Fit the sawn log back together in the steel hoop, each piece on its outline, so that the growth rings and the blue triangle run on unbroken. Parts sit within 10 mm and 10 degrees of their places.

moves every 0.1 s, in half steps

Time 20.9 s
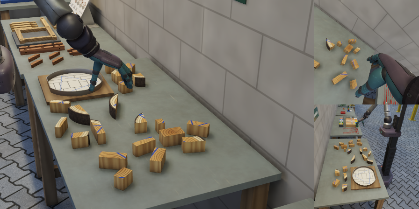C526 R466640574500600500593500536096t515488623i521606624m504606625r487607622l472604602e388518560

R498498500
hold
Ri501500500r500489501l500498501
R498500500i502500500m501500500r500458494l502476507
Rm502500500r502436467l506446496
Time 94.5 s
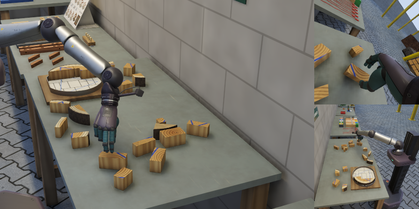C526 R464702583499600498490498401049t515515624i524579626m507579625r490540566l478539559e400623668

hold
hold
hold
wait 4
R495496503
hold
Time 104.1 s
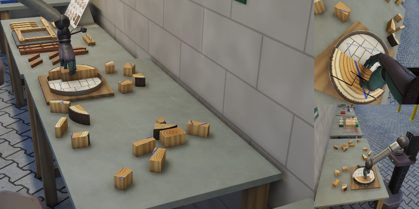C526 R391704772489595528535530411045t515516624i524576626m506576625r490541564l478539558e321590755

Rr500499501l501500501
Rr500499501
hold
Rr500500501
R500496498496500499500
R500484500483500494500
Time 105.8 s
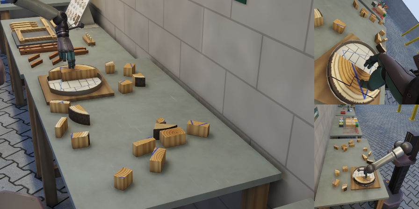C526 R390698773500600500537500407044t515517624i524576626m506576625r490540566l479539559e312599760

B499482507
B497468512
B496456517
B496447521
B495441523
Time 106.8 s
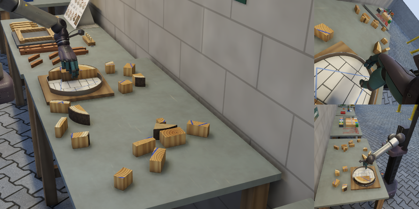C526 R400698739500600500550500413044t515517624i524576626m506576625r490540566l479539559e324599716

B497464514
B498476509
B499489504
hold
hold
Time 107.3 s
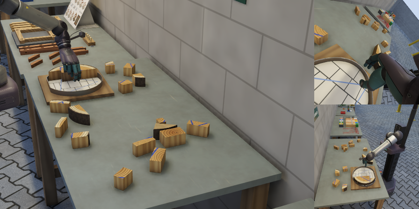C526 R403698731500600500552500415044t515517624i524576626m506576625r490540566l479539559e328599706

hold
R501498494
hold
hold
hold
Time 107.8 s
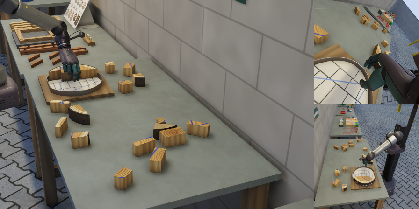C526 R403698732500600500552500415044t515517624i524576626m506576625r490540566l479539559e328599706

R514496488500494500500t500502500i500499500m500498500
R532494472498488498500t500504500i500497500r500500499
R566494444498474498500t499500500i500499500m500499500r500499500
R598496421498462498500t499500500r500499500
R622498402498452498500t500499500r500500501
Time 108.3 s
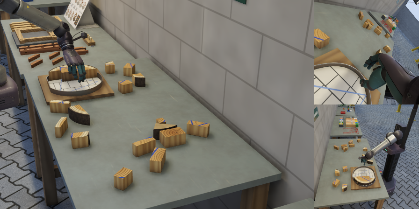C526 R411697725501600499562499421041t515519624i524574626m506575625r490540566l479539559e330596705

R634498391498446498500
R639498386498444498500r500501500
R641498384498444498500
R641498384500444498500
R641498384500442498500
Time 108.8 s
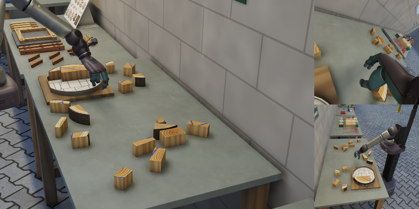C526 R439697704502600499586498449041t515519624i524575626m506575625r490540566l479539559e346589702

R643498382500442498500
R643498382500442498500
R639498386500446498500
R632498393502448498500
R623496400502450498500
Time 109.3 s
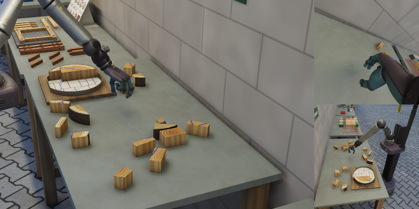C526 R466698682502600499599498484041t515519624i524575626m506575625r490540566l479539559e379580685

R616496407502454498500
R611494412502456498500
R606498416502458498500
R604500417502460498500
R602502419502462498500
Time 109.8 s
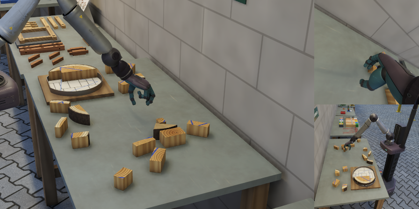C526 R487699665501600500599499515041t515519624i524575626m506575625r490540566l479539559e405578649

R602506419502462498500
R598510421503464496500
R582510432503470496500
R560508448503478496500
R535504468
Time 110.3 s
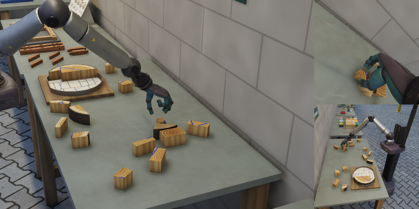C526 R505701651502600500593498537041t515519624i524575626m506575625r490540566l479539559e417594610

hold
hold
hold
hold
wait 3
R495498503
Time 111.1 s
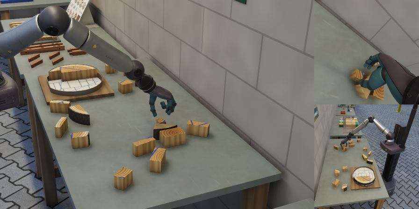C526 R507702649503600501592497539041t515519624i524575626m506575625r490540566l479539559e417597606

R493498505
hold
hold
hold
hold
R498506500500498500500
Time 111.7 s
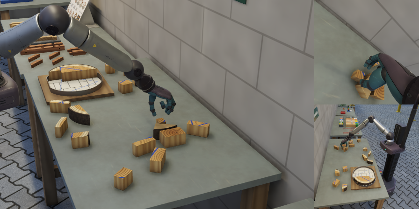C526 R506702650502600501592497539041t515519624i524575626m506575625r490540566l479539559e417597606

R500518500
R500532500
R500540502500498500500t500505500i500494500m500495500
R500542502
R498542502i500494500m500495500
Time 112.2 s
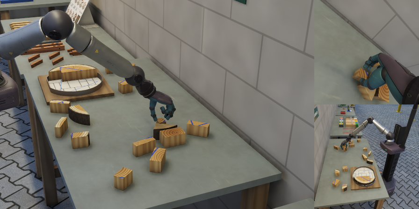C526 R507708650502600501591498540032t515523624i524570626m506571625r490540566l479539559e420601606

R498532500t500504500i500494500m500495500
R498522500t500504500i500494500m500495500
Rt500504500i500494500m500495500
Rt500499500i500499500m500495500
Rt500506499i499496499m500498499
